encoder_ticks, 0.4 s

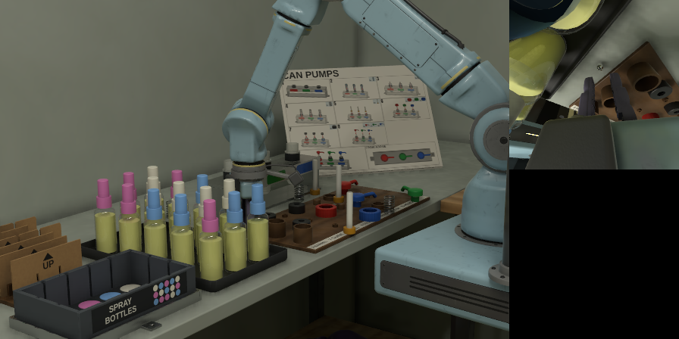R joints -19 43 2 112 -12 29 -41, 508 168 828, 0 0 -100, 85 -52 0, 22. Torso joints 518. Base. Camera -595 1309 1298, 67 -71 -22, -73 -69 -2
1835,2541,2076,3320,1916,2373,1576,22,518,0,0,2048

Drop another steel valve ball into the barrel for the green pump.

1847,2547,2091,3322,1891,2366,1534,22,518,0,0,2048
